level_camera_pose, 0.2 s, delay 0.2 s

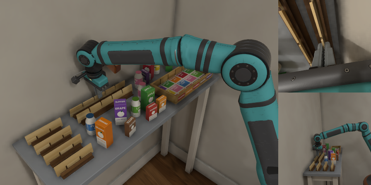R -177 639 877, 3 99 16, -73 -9 68, 3. Camera 685, 0 58 81, 100 0 0
R456660469503599516427491568003

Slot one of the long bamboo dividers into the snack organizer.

R456657469503599516427491568000
